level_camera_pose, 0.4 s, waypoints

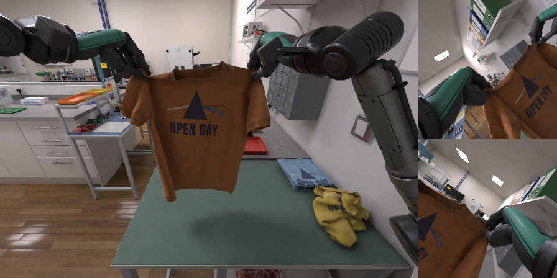R 111 47 437, -20 67 72, -18 -75 64, 0, tips 15 47 121, 21 58 126, 4 55 124, -12 51 122, -28 53 109. L -161 48 428, 35 74 57, -40 67 -62, 0, tips 15 -49 121, 21 -59 127, 4 -54 125, -13 -48 122, -27 -50 109. Base. Head 0 26. Camera 1450, 0 46 89, 100 0 0
R528512359480567572482425564000t500500500i500500500m500500500r500500500l500500500 L460512357535574557460567438000t500500500i500500500m500500500r500500500l500500500 B500500500 E500500

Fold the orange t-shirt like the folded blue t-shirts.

R528513361480567571482426565000t504518491i499481492m501493497 L460513359535574557460567437000t504481489i498523490m501508496l500499500 B503500500 E500501
